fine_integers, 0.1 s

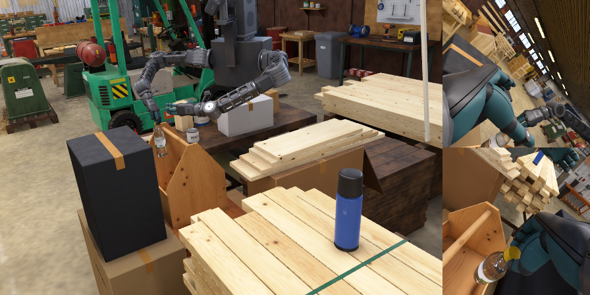R 408 -353 1342, -1 0 -100, 49 87 0, 23, tips 14 26 124, 22 64 125, 6 63 125, -10 43 55. L 508 -102 1506, -57 -82 -5, -82 57 -1, 96, tips 15 12 123, 21 -104 125, 4 -106 125, -13 -107 122. Base. Camera 2023 1091 2090, -77 -49 -40, -50 86 -8
40838,-35277,134176,-7867,-30308,-13,2287,1417,2560,12428,2217,6401,12526,594,6294,12535,-985,4321,5546,50800,-10163,150572,7682,-14869,7391,9600,1522,1187,12262,2066,-10397,12479,409,-10615,12535,-1271,-10689,12158,0,0,0

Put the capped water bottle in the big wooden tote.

40236,-35182,129176,-3437,-31123,10,765,1669,5547,11341,2034,4669,11911,562,5043,11915,-983,4325,5538,50827,-10170,150588,7680,-14872,7393,9600,1527,1196,12259,2071,-10554,12370,412,-10633,12533,-1266,-10686,12162,9,22,1
